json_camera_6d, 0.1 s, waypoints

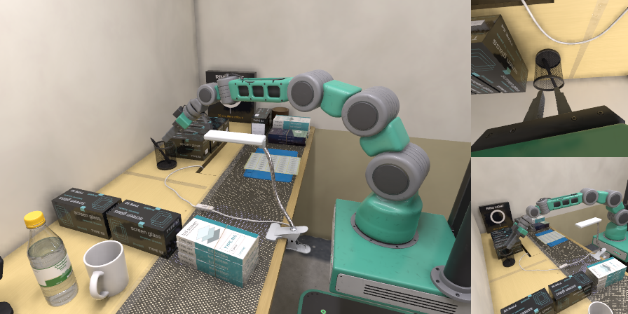R -263 -80 1145, -68 52 52, -21 54 -82, 25. Camera 549, -2 -90 -43
{"arm": {"position": [-0.263, -0.080, 1.145], "rotation": [0.705, 0.663, 0.253, -0.211, 0.537, -0.817], "gripper": 0.025}}

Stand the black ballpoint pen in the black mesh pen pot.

{"arm": {"position": [-0.246, -0.125, 1.119], "rotation": [0.704, 0.662, 0.256, -0.211, 0.539, -0.816], "gripper": 0.060}}
